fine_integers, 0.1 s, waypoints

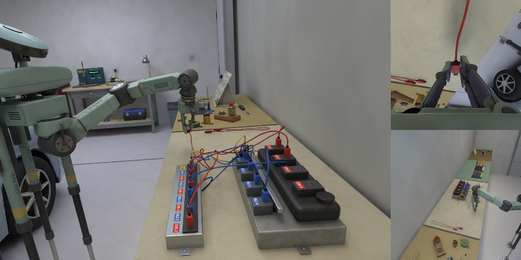R 678 321 113, -17 23 -96, -81 -58 0, 18. Base. Camera 1058 -774 447, -29 91 -29, 96 28 -8
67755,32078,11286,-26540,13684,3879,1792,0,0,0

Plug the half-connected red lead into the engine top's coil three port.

71621,27007,16206,-28376,11162,2866,0,-1,-3,1
